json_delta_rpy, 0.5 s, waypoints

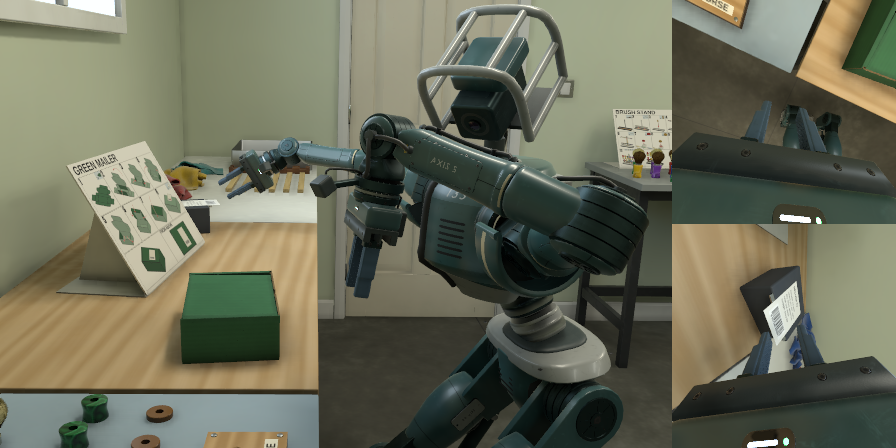R 467 -759 117, 85 -13 -51, 52 6 85, 36. L 356 279 172, 18 0 -98, 0 -100 0, 36. Base. Camera 596 1175 481, -22 -95 -23, -98 22 2

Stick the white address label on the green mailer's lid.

{"right": {"position": {"x": 2.0, "y": -0.4, "z": -5.3}, "rotation": {"roll": 0.0, "pitch": 0.1, "yaw": 0.0}}, "left": {"position": {"x": 0.0, "y": -0.1, "z": 0.0}}, "base": {"forward": 0.1, "left": -0.2, "turn_left": 0.0}}
